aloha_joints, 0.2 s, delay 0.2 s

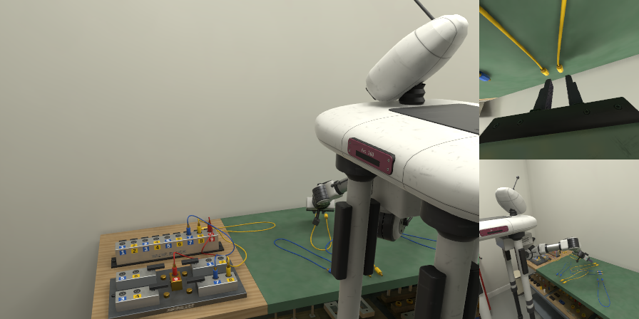R joints 53 102 -121 104 34 -54 -75, 875 -141 56, 71 -30 -64, 38 92 0, 26. Torso joints 667. Base. Camera -588 589 774, 93 -24 -29, -26 -97 -2
[0.932, 1.786, -2.106, 1.812, 0.596, -0.948, -1.311, 0.23, 0.667, 0.000, 0.000, 0.000]

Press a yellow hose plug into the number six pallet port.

[0.869, 1.725, -2.130, 1.649, 0.603, -0.882, -1.365, 0.23, 0.667, 0.000, 0.000, 0.000]
